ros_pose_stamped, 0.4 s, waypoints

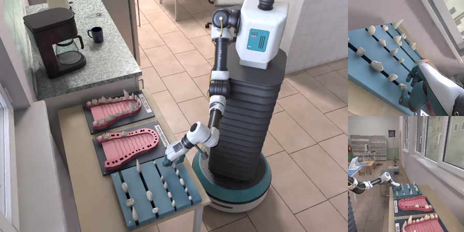R 575 -244 10, -9 -16 -98, 67 -74 6, 9, tips 18 29 106, 18 64 107, 6 44 73, -10 40 65, -22 39 59. Base. Camera 1384 38 1145, -68 -23 -69, -32 95 0
pose: {position: {x: 0.5753, y: -0.2443, z: 0.0104}, orientation: {x: 0.931, y: 0.354, z: -0.071, w: 0.058}}
gripper: {position: 0.0095}
thumb: {thumb_x: 0.0176, thumb_y: 0.0294, thumb_z: 0.1057}
index: {index_x: 0.0179, index_y: 0.0640, index_z: 0.1070}
middle: {middle_x: 0.0064, middle_y: 0.0437, middle_z: 0.0730}
ring: {ring_x: -0.0100, ring_y: 0.0403, ring_z: 0.0654}
little: {little_x: -0.0215, little_y: 0.0390, little_z: 0.0588}
base: {forward: 0.0000, left: 0.0000, turn_left: 0.000}

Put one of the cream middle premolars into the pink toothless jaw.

pose: {position: {x: 0.5758, y: -0.2445, z: -0.0026}, orientation: {x: 0.931, y: 0.354, z: -0.070, w: 0.057}}
gripper: {position: 0.0036}
thumb: {thumb_x: 0.0176, thumb_y: 0.0333, thumb_z: 0.1066}
index: {index_x: 0.0179, index_y: 0.0598, index_z: 0.1079}
middle: {middle_x: 0.0064, middle_y: 0.0435, middle_z: 0.0740}
ring: {ring_x: -0.0101, ring_y: 0.0402, ring_z: 0.0656}
little: {little_x: -0.0216, little_y: 0.0392, little_z: 0.0598}
base: {forward: 0.0001, left: -0.0002, turn_left: 0.000}
